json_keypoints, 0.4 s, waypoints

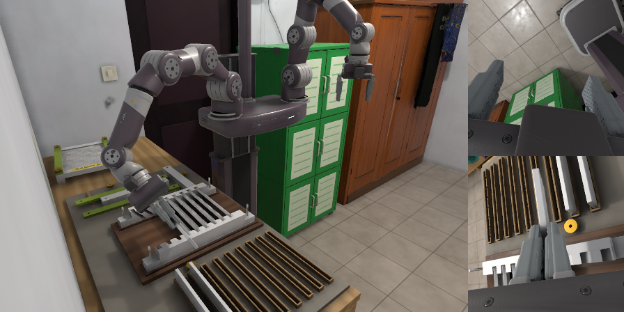R 356 -556 148, 65 34 -68, 0 -89 -45, 7. L 327 209 354, 0 0 -100, -71 -70 0, 94. Base. Camera 948 -782 592, -75 53 -39, 58 81 -2
{"right": {"points": [277.6, -596.0, 229.7, 355.6, -543.5, 154.0, 355.5, -567.7, 141.9]}, "left": {"points": [327.1, 209.0, 474.0, 286.5, 168.6, 354.2, 367.5, 248.8, 353.9]}, "base": [0.0, 0.0, 0.000]}

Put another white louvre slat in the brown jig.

{"right": {"points": [176.9, -634.3, 202.2, 254.6, -568.3, 138.0, 254.5, -583.8, 125.2]}, "left": {"points": [326.3, 209.4, 474.1, 285.8, 169.0, 354.2, 366.8, 249.2, 354.0]}}
